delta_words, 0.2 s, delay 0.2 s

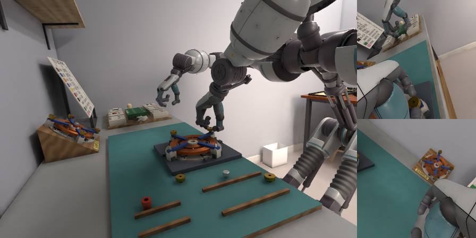R -67 191 1048, 0 100 0, -88 0 -48, 17, tips 24 32 133, 26 85 135, 9 55 92. L 101 244 736, 0 100 0, 61 0 -79, 13, tips 24 -34 133, 26 -82 135, 9 -54 93. Base. Camera 313, -2 25 97, 100 9 0

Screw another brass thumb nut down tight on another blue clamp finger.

R away 1 tipaway 0 open 1t499500500i500500500m500500499 L right 2 away 1 ccw 7 close 1t500500500i500500500m500500500 B500500500
